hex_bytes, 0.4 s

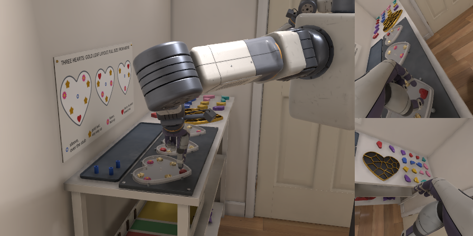R 425 161 1536, 0 100 0, -69 0 72, 96, tips 15 -12 123, 21 106 124, 4 106 125, -13 107 122, -28 104 102. L 15 415 990, 0 100 0, -17 0 -99, 15, tips 15 -25 125, 15 -68 126, 6 -43 72, -10 -41 65, -22 -39 58. Base. Camera 456, 0 27 96, 100 0 0

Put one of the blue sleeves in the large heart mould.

8008008008008008000008008008008008008008008008008008008008008008007F78007BB800800800DA37FA7F3801800800800800800800800800800800800800800800800
